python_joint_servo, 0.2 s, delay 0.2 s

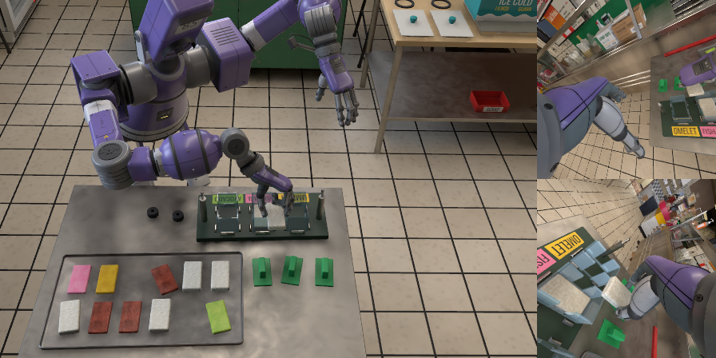R joints 124 16 -83 91 64 -65 9, 593 83 939, 33 -17 -93, 46 89 0, 26, tips 14 18 125, 15 74 125, 6 44 67, -10 41 59. L joints 20 123 39 105 107 -70 35, 500 294 1132, 0 0 -100, -100 0 0, 96, tips 15 12 123, 21 -106 124, 4 -106 125, -13 -107 122. Torso joints 316. Base. Camera 1419 -445 2019, -61 37 -70, 50 87 3
right.servo_j([2.169, 0.283, -1.442, 1.591, 1.109, -1.131, 0.163])
right.gripper.move(0.026)
right.move_thumb(0.014, 0.018, 0.125)
right.move_index(0.015, 0.074, 0.125)
right.move_middle(0.006, 0.044, 0.067)
right.move_ring(-0.010, 0.041, 0.059)
left.servo_j([0.353, 2.147, 0.681, 1.825, 1.860, -1.222, 0.617])
left.gripper.move(0.096)
left.move_thumb(0.015, 0.012, 0.123)
left.move_index(0.021, -0.106, 0.124)
left.move_middle(0.004, -0.106, 0.125)
left.move_ring(-0.013, -0.107, 0.122)
torso.move(0.316)
base.move(0.000, 0.000, 0.000)

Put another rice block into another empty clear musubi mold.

right.servo_j([2.204, 0.061, -1.462, 1.487, 1.070, -1.170, 0.280])
right.gripper.move(0.011)
right.move_thumb(0.014, 0.024, 0.124)
right.move_index(0.016, 0.069, 0.125)
left.servo_j([0.354, 2.148, 0.682, 1.823, 1.862, -1.224, 0.616])
torso.move(0.315)
